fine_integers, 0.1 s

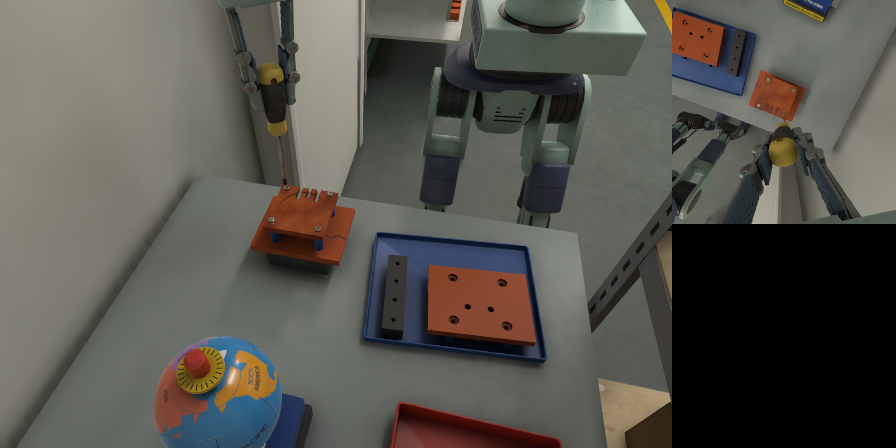R 404 -410 273, 0 -1 -100, 52 -85 1, 31. Base. Camera 902 -241 589, -65 -12 -75, -14 99 -3
40392,-40951,27277,30124,8511,-5,3059,0,0,0

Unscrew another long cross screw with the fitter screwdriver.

40402,-40832,27259,31293,1158,-26,2189,-8,-1,0
